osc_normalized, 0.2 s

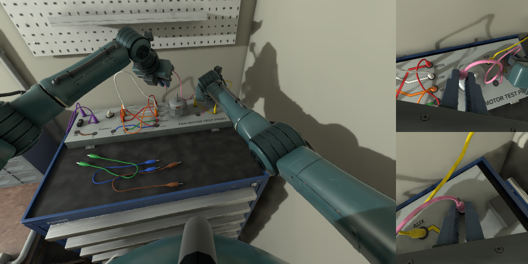R 748 -58 1012, 64 -10 -76, -15 -99 0, 10. L 676 118 1136, 60 -16 -78, -26 -97 0, 10. Base. Head 0 43. Camera 113 0 1426, 73 0 -68, 0 -100 0

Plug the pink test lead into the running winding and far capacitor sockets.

[0.000, 0.000, 0.000, 0.000, 0.000, 0.000, 0.61, 0.000, 0.000, 0.000, 0.000, 0.000, 0.000, 1.00, 0.000, 0.000, 0.000, 0.000, 0.000]
